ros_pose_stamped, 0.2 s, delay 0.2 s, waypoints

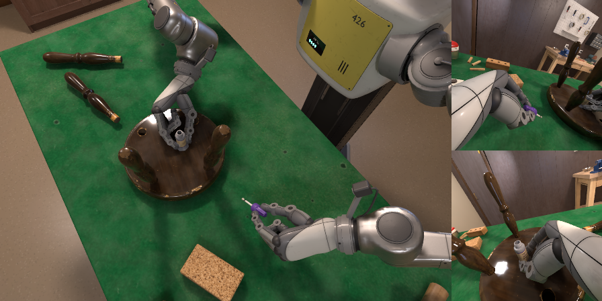R 574 3 43, 14 76 -64, 99 -17 1, 3, tips 17 40 132, 18 69 135, 7 48 68, -11 46 60. L 529 243 62, 9 -81 -59, -99 -11 0, 1, tips 17 -38 134, 17 -62 135, 7 -48 68, -11 -47 60. Camera 698 327 640, -29 -37 -88, -83 56 4
right_pose: {position: {x: 0.5744, y: 0.0029, z: 0.0432}, orientation: {x: -0.690, y: -0.584, z: -0.331, w: 0.270}}
right_gripper: {position: 0.0028}
right_thumb: {thumb_x: 0.0170, thumb_y: 0.0399, thumb_z: 0.1316}
right_index: {index_x: 0.0182, index_y: 0.0693, index_z: 0.1350}
right_middle: {middle_x: 0.0074, middle_y: 0.0484, middle_z: 0.0678}
right_ring: {ring_x: -0.0109, ring_y: 0.0464, ring_z: 0.0601}
left_pose: {position: {x: 0.5288, y: 0.2435, z: 0.0617}, orientation: {x: 0.663, y: -0.595, z: 0.339, w: 0.304}}
left_gripper: {position: 0.0006}
left_thumb: {thumb_x: 0.0166, thumb_y: -0.0385, thumb_z: 0.1342}
left_index: {index_x: 0.0172, index_y: -0.0620, index_z: 0.1352}
left_middle: {middle_x: 0.0072, middle_y: -0.0485, middle_z: 0.0678}
left_ring: {ring_x: -0.0107, ring_y: -0.0468, ring_z: 0.0603}

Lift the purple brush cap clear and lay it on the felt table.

right_pose: {position: {x: 0.5748, y: 0.0037, z: 0.0328}, orientation: {x: -0.695, y: -0.582, z: -0.323, w: 0.273}}
right_gripper: {position: 0.0000}
right_thumb: {thumb_x: 0.0212, thumb_y: 0.0776, thumb_z: 0.1111}
right_index: {index_x: 0.0264, index_y: 0.0235, index_z: 0.1089}
right_middle: {middle_x: 0.0074, middle_y: 0.0486, middle_z: 0.0681}
right_ring: {ring_x: -0.0108, ring_y: 0.0451, ring_z: 0.0617}
left_pose: {position: {x: 0.5298, y: 0.2444, z: 0.0516}, orientation: {x: 0.663, y: -0.595, z: 0.339, w: 0.304}}
left_gripper: {position: 0.0000}
left_thumb: {thumb_x: 0.0166, thumb_y: -0.0504, thumb_z: 0.1307}
left_index: {index_x: 0.0187, index_y: -0.0511, index_z: 0.1318}
left_middle: {middle_x: 0.0071, middle_y: -0.0479, middle_z: 0.0681}
left_ring: {ring_x: -0.0107, ring_y: -0.0462, ring_z: 0.0604}
